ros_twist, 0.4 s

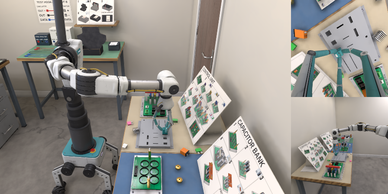R 642 -326 49, -1 -1 -100, -56 83 0, 20, tips 0 -17 199, 13 7 199, -14 9 199. Base. Camera 651 -1263 799, -10 86 -51, 99 10 -2

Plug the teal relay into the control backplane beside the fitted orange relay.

twist: {linear: {x: -0.001, y: 0.002, z: 0.069}, angular: {x: 0.00, y: 0.01, z: 0.24}}
gripper: {position: 0.018}
thumb: {thumb_x: 0.000, thumb_y: 0.035, thumb_z: -0.015}
index: {index_x: -0.043, index_y: -0.022, index_z: -0.023}
middle: {middle_x: 0.040, middle_y: -0.026, middle_z: -0.023}
cmd_vel: {linear: {x: 0.000, y: 0.000}, angular: {z: 0.000}}
